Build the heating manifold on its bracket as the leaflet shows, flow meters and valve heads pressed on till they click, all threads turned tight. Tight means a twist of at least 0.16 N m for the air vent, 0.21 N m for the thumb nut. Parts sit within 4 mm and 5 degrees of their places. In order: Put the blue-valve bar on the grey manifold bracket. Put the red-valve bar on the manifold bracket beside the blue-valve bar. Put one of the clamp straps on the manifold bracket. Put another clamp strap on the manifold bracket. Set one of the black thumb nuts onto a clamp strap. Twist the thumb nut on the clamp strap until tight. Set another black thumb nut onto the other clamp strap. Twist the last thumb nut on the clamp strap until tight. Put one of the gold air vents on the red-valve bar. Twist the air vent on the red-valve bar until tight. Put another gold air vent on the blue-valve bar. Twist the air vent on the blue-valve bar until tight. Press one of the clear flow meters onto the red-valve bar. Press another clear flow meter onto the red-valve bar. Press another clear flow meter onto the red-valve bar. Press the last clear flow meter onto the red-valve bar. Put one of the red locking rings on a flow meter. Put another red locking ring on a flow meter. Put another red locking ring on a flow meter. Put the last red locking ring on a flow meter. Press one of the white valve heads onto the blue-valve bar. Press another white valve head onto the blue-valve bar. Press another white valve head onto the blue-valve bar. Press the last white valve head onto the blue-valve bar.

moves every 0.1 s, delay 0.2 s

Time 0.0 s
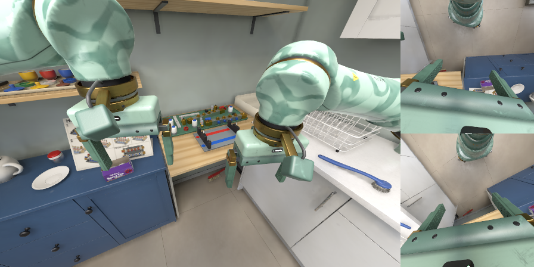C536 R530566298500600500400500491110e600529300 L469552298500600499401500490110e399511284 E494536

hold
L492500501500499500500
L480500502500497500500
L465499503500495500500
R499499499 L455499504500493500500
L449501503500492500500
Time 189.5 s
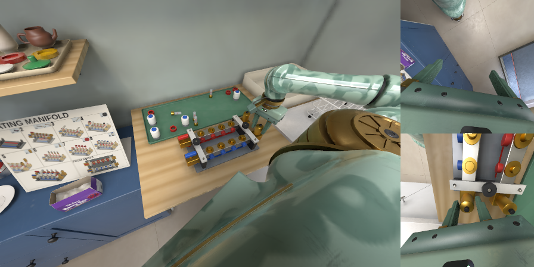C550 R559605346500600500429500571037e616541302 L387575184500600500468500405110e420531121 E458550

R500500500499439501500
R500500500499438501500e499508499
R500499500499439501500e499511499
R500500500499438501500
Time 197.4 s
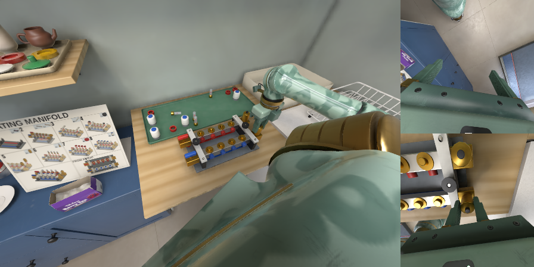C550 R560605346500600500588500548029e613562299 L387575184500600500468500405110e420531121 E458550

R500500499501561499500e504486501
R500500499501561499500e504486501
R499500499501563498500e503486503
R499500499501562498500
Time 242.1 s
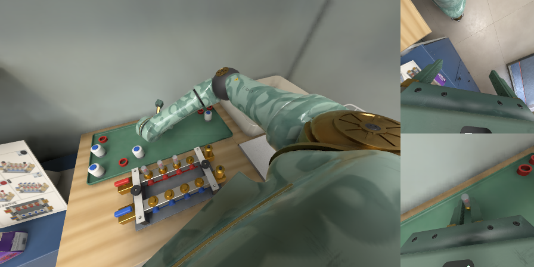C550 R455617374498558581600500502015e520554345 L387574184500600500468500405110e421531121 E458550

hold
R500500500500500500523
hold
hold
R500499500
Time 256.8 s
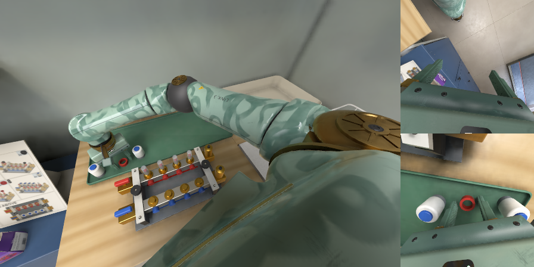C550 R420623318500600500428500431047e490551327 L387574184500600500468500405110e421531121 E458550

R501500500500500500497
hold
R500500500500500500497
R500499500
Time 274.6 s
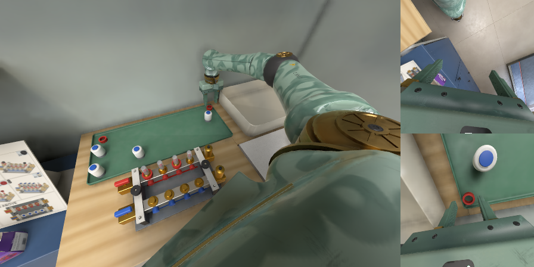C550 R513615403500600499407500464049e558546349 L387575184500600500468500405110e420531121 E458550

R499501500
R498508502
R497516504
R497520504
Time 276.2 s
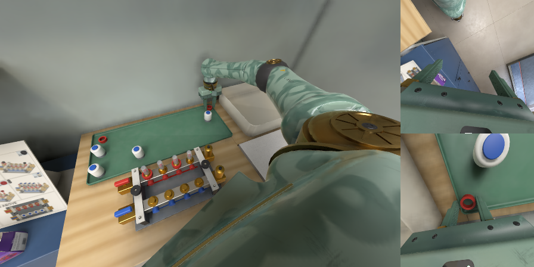C550 R512623405500600500407500464040e554550349 L387575184500600500468500405110e420531121 E458550

R499500500500500500497
hold
hold
hold
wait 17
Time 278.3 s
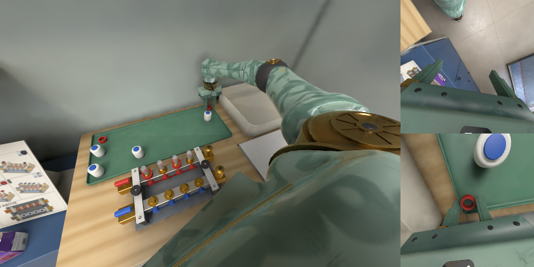C550 R512623405500600500407500464037e553550349 L387575184500600500468500405110e420531121 E458550

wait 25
R499500499500500501513
hold
hold
R501499500
R501495500
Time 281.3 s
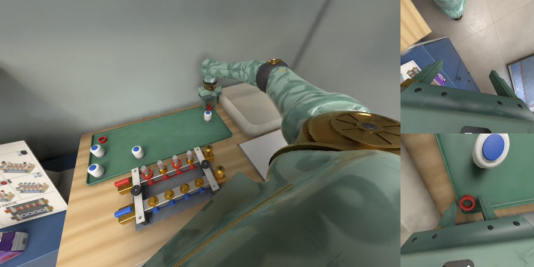C550 R512624405500600500407500464050e554550349 L387575184500600500468500405110e420531121 E458550

R501486500
R500480500
R500479500
R500484500
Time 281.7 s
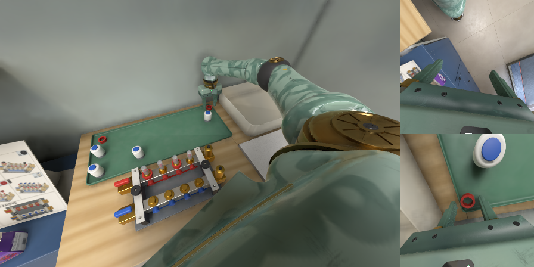C550 R512620405500600500407500464050e555549349 L387575184500600500468500405110e420531121 E458550

hold
hold
hold
hold
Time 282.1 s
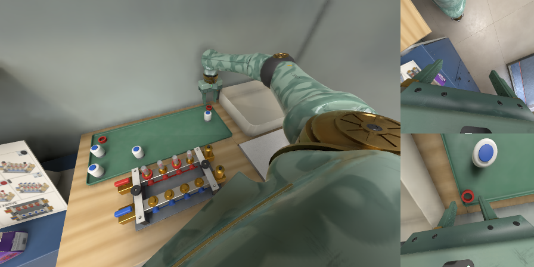C550 R512615405500600500407500464050e556546349 L387575184500600500468500405110e420531121 E458550

R500509500
R500517499
R500522499
R500519500
R500511500
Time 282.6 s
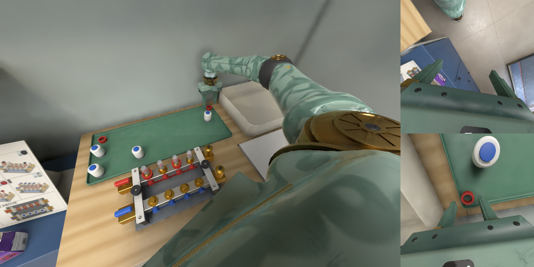C550 R512618405500600500407500464050e555548349 L387575184500600500468500405110e420531121 E458550

R500503500
hold
R500500500500500500497
hold
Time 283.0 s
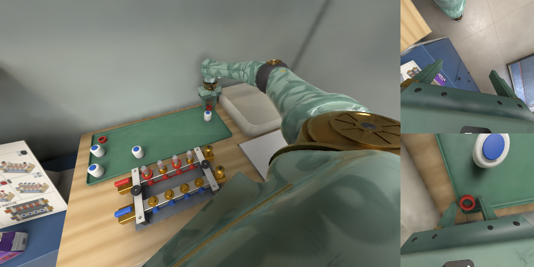C550 R512624405500600500407500464050e554551349 L387575184500600500468500405110e420531121 E458550

R500500499500500500497
hold
R501499500500500500497
hold
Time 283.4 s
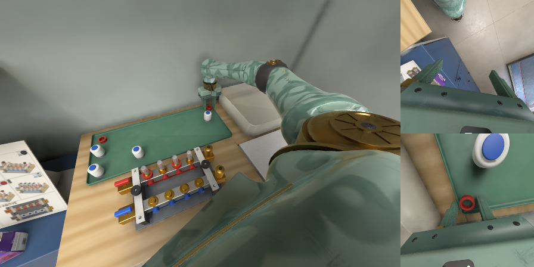C550 R512624405500600500407500464045e554551349 L387575184500600500468500405110e420531121 E458550

R500499500500500500497
hold
R500500499500500500497
Re499496501
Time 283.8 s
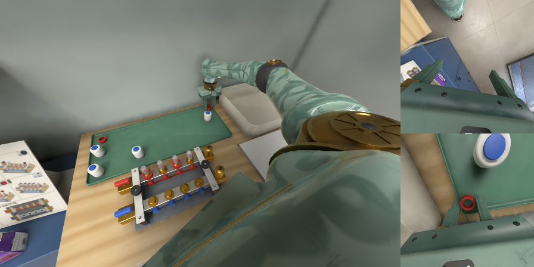C550 R512624405500600500407500464039e554551349 L387575184500600500468500405110e420531121 E458550

hold
hold
hold
hold
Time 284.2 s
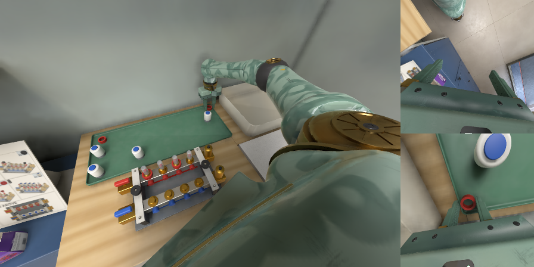C550 R512624405500600500407500464038e553549349 L387575184500600500468500405110e420531121 E458550

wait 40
R499499500500501500513
hold
hold
R501500500
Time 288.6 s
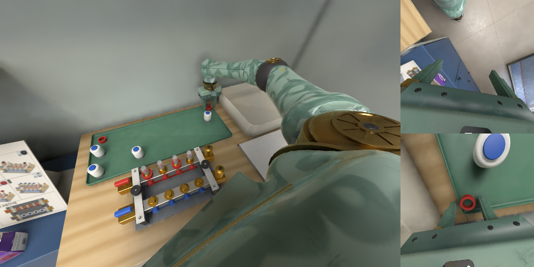C550 R512624405500600500407500464050e553549349 L387575184500600500468500405110e420531121 E458550

R501495500
R501486500
R500479500
R500479500
R500485499
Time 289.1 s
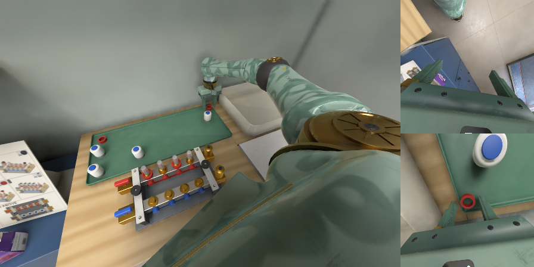C550 R512621405500600500407500464050e554548349 L387575184500600500468500405110e420531121 E458550

R500493500
R500498500
hold
hold
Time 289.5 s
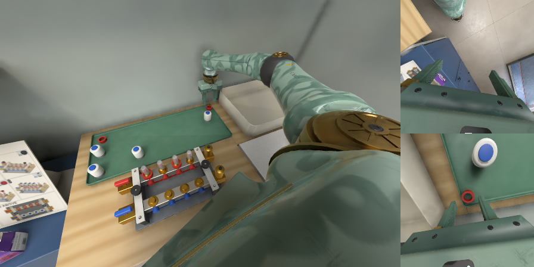C550 R512615405500600500407500465050e556546349 L387575184500600500468500405110e420531121 E458550

R500509499
R500517499
R500521499
R500519500
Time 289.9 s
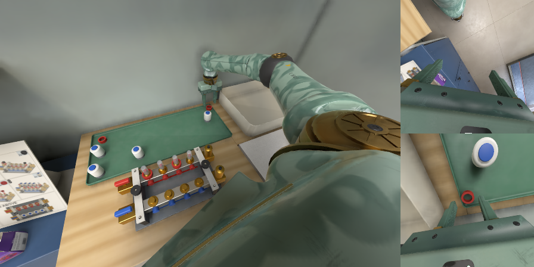C550 R512617405500600500407500464050e555546349 L387575184500600500468500405110e420531121 E458550

R499511500
R500504500
hold
R501499500500500500497
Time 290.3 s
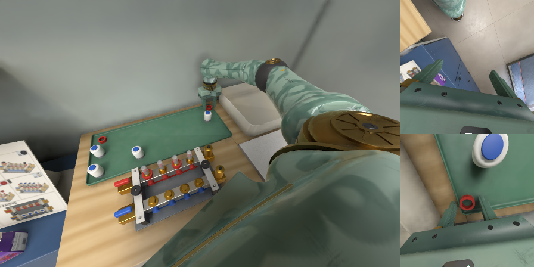C550 R511624405500600500406500465050e553550349 L387575184500600500468500405110e420531121 E458550

hold
R500499500500500500497
hold
R500500499500500500497
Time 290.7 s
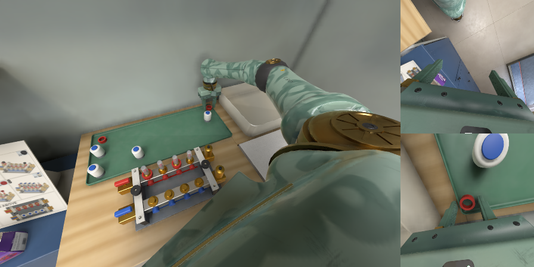C550 R512624405500600500407500465044e553550349 L387575184500600500468500405110e420531121 E458550

hold
R500500500500500500497
hold
R500499500500500500497
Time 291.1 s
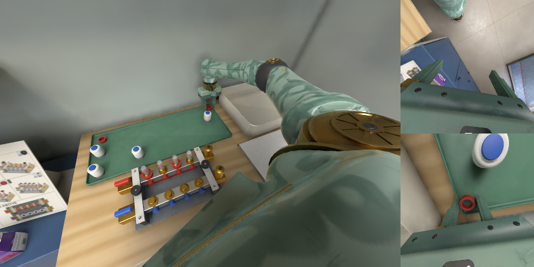C550 R512624405500600500407500465039e553550349 L387575184500600500468500405110e420531121 E458550

hold
hold
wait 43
R500499499501500500513
hold
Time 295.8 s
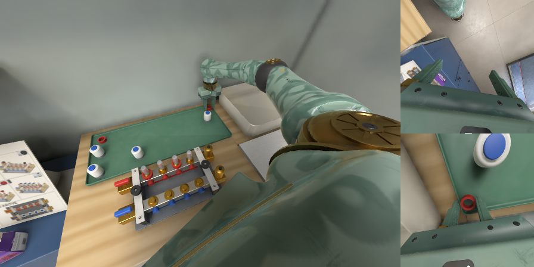C550 R512624405500600500407500464037e553550349 L387575184500600500468500405110e420531121 E458550

hold
R500500500
R500497500
R500489500
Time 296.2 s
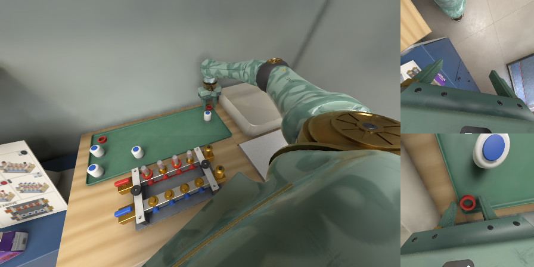C550 R512623405500600501407500464050e554550349 L387575184500600500468500405110e420531121 E458550

R500481500
R500479500
R500482500
R501490500
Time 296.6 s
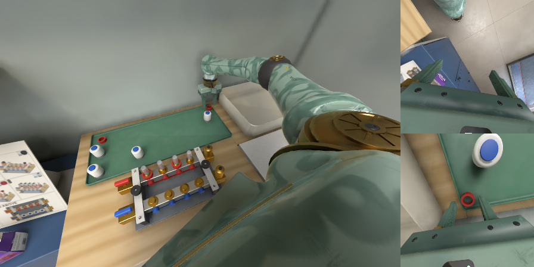C550 R511618405500600501407500464050e555548349 L387575184500600500468500405110e420531121 E458550

hold
hold
R499509499
R499518499
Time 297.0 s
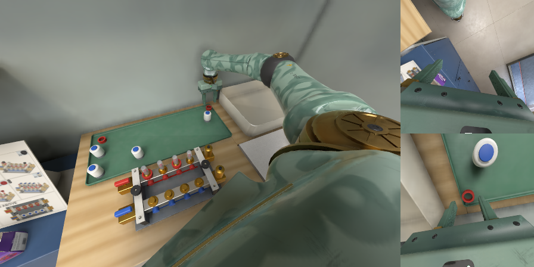C550 R512615405500600501407500464050e556546349 L387575184500600500468500405110e420531121 E458550

R499521499
R500518500
R500511500
R500504500500500500500
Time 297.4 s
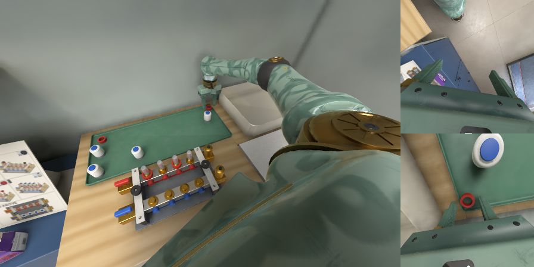C550 R511622405500600500407500464050e554549349 L387575184500600500468500405110e420531121 E458550

hold
R500500499500500500497
hold
R501500500500500500497
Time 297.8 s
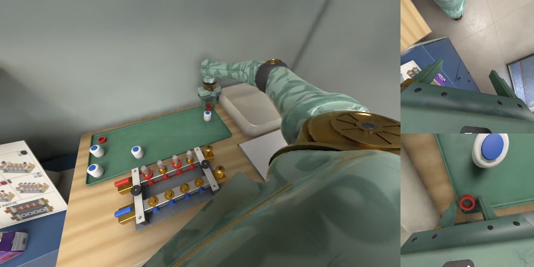C550 R511624405500600500407500464049e553550349 L387575184500600500468500405110e420531121 E458550

hold
R500499500500500500497
hold
R500499500500500500497
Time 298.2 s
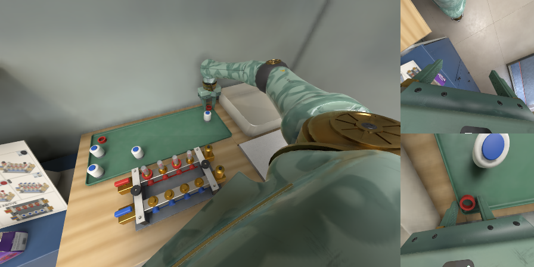C550 R511624405500600500407500464041e553550349 L387575184500600500468500405110e420531121 E458550

hold
R500500499500500500497
hold
hold
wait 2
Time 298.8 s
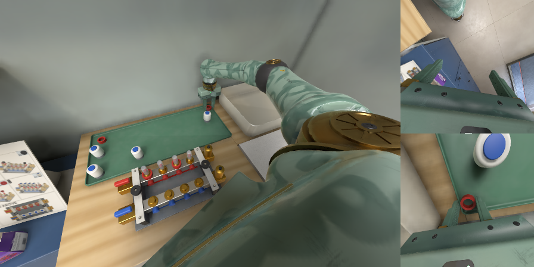C550 R511624405500600500407500464037e553550349 L387575184500600500468500405110e420531121 E458550

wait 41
R500500500500501500513
hold
hold
hold
R500497500
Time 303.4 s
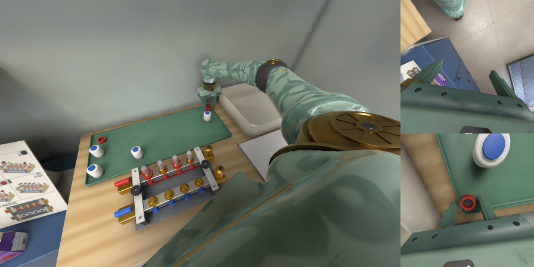C550 R511624405500600500407500464050e553550349 L387575184500600500468500405110e420531121 E458550

R500488500
R500480500
R500478500
R500483499
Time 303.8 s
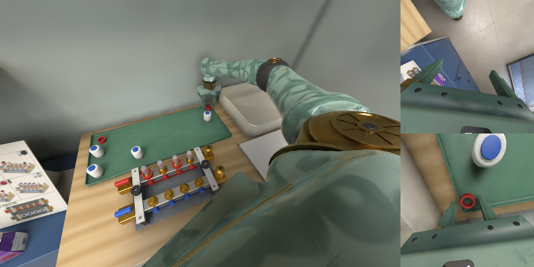C550 R511621405500600500406500465050e554549349 L387575184500600500468500405110e420531121 E458550

R500490500
hold
hold
R500509499
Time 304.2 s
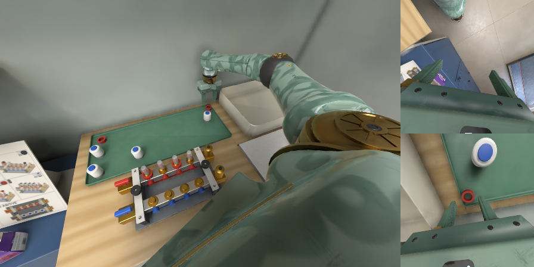C550 R511615405500600500406500465050e556546349 L387575184500600500468500405110e420531121 E458550

R500518498e495505501
R500522499
R500518500
R500511500
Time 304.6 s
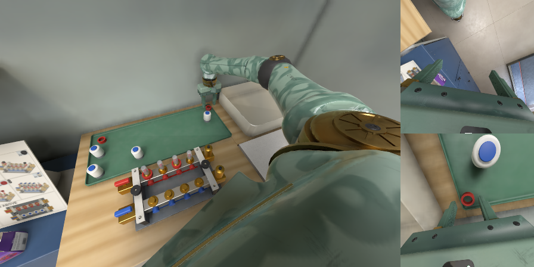C550 R511620404500600500406500465050e555548349 L387575184500600500468500405110e420531121 E458550

hold
hold
R500499499500500500497
hold
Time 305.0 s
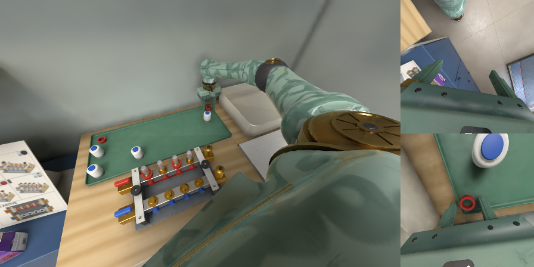C550 R511624405500600500406500465050e553550349 L387575184500600500468500405110e420531121 E458550

R501500500500500500497
hold
R500500500500500500497
hold
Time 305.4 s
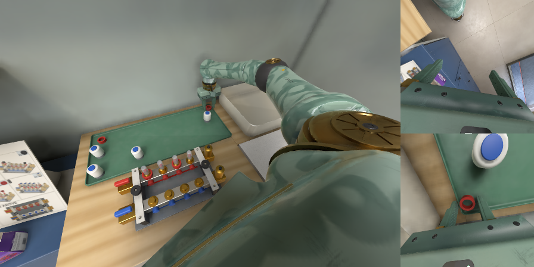C550 R511624405500600500406500465044e553550349 L387575184500600500468500405110e420531121 E458550

R500499500500500500497
hold
R500499499500500500497
hold
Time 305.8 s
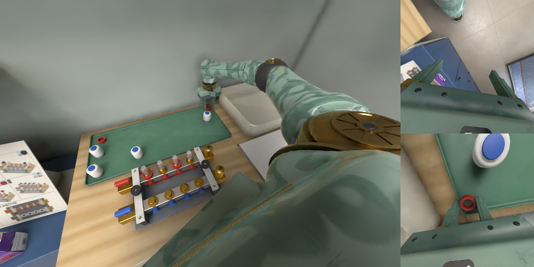C550 R511624405500600500406500465038e553550349 L387575184500600500468500405110e420531121 E458550

hold
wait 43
R500500500500500500513
hold
hold
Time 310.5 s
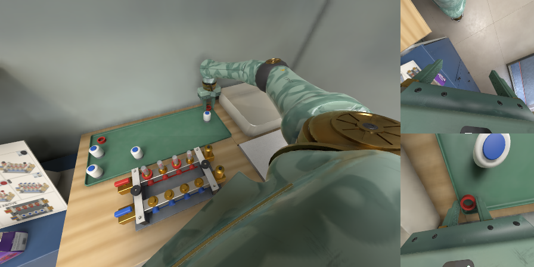C550 R511624404500600500407500464037e553550349 L387575184500600500468500405110e420531121 E458550

hold
R500496500
R500488500
R500481500
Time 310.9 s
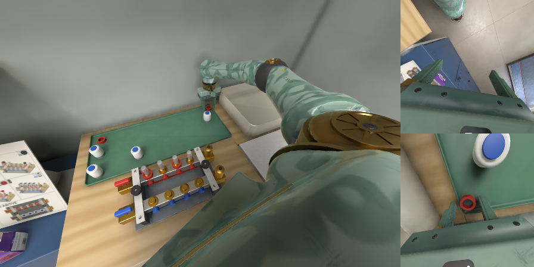C550 R511624404500600500407500464050e553550349 L387575184500600500468500405110e420531121 E458550

R501479500
R500482500
R500490499
hold
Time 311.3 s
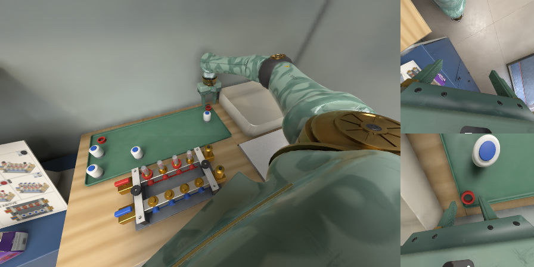C550 R511616405500600500407500464050e555547349 L387575184500600500468500405110e420531121 E458550

hold
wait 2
R500509500
R499518499
R499521499
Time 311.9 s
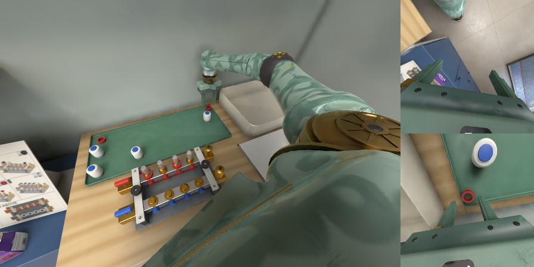C550 R511615404500600500407500464050e555546349 L387575184500600500468500405110e420531121 E458550

R500518500
R500511500
hold
hold
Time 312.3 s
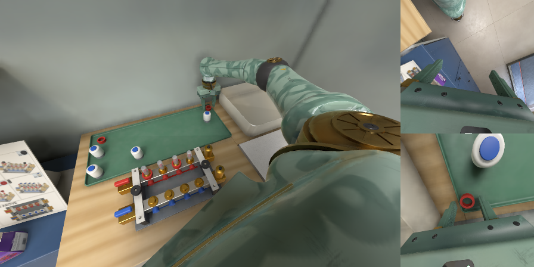C550 R511623404501600500407500464050e553550349 L387575184500600500468500405110e420531121 E458550

R501500499500500501497
hold
hold
R500499500500500500497
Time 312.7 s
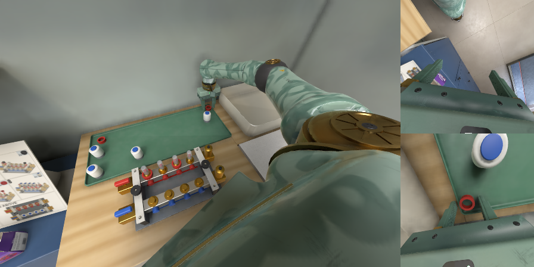C550 R511624404500600500407500464050e553550349 L387575184500600500468500405110e420531121 E458550

hold
R500499500500500500497
hold
R500500500500500500497
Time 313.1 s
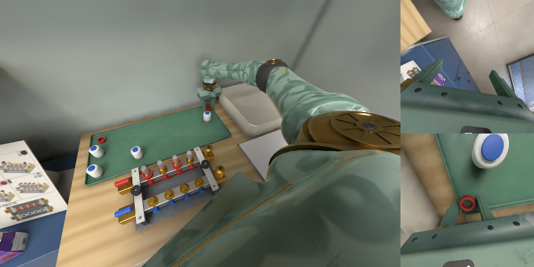C550 R511624404500600500407500464044e554550349 L387575184500600500468500405110e420531121 E458550

hold
R500500500500500500497
hold
hold
hold
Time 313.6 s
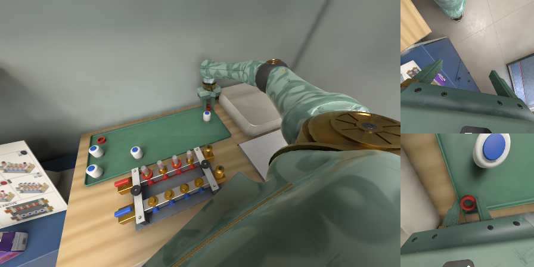C550 R511624404500600500407500464037e553550349 L387575184500600500468500405110e420531121 E458550

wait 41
R499500500500500500513
hold
hold
hold
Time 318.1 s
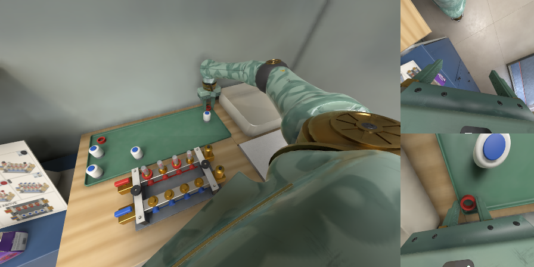C550 R511624404500600500407500464046e553550349 L387575184500600500468500405110e420531121 E458550

R501496499
R501488499
R500481500
R500479500
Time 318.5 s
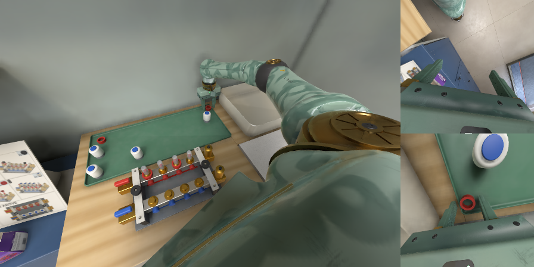C550 R511623404500600500407500464050e553550349 L387575184500600500468500405110e420531121 E458550

R500482500
R500490500
hold
hold
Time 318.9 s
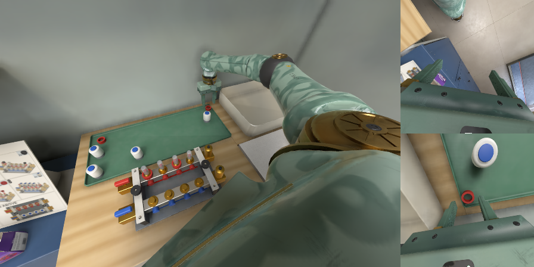C550 R511615404500600500407500464050e555547349 L387575184500600500468500405110e420531121 E458550

hold
R500508500
R500517500
R500522499
R500519500
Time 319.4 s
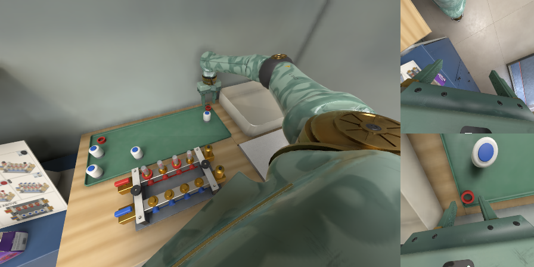C550 R511617404500600500407500464050e555547349 L387575184500600500468500405110e420531121 E458550

R500511499
hold
hold
R500499500500501500497
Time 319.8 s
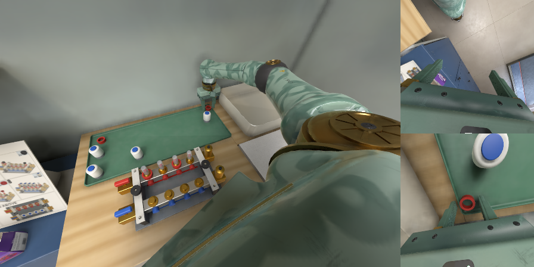C550 R510624404500600500407500464050e553551349 L387575184500600500468500405110e420531121 E458550

hold
R500500500500500500497
hold
R501500500500500500497
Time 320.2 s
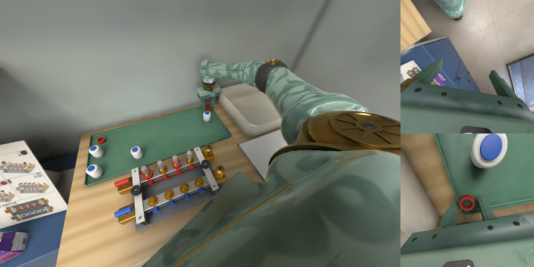C550 R510624404500600500406500465044e553551349 L387575184500600500468500405110e420531121 E458550

hold
R500499500500500500497
hold
R499499500500500500497
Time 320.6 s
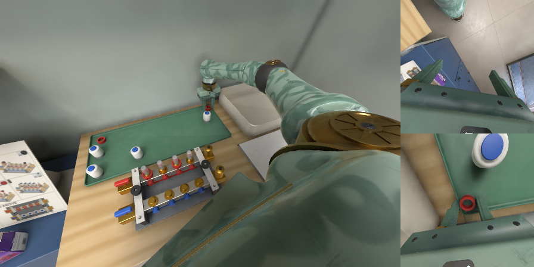C550 R511624404500600500406500465038e553551349 L387575184500600500468500405110e420531121 E458550

hold
hold
R500499499
hold
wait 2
